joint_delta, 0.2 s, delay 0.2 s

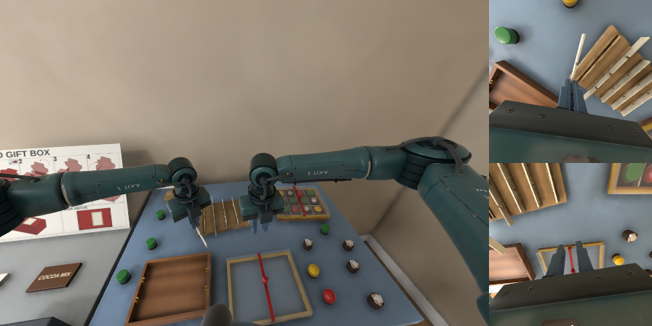R joints 91 33 -100 110 -92 82 -109, 405 -95 97, 0 -1 -100, 11 -99 1, 22. L joints 87 29 -99 95 -95 80 -84, 467 102 66, 1 1 -100, 49 -87 -1, 2. Torso joints 352. Base. Camera 117 -12 519, 83 -11 -55, -13 -99 0

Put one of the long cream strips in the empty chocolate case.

R487386518268523510381500 L501555491632476506762498 B500500500
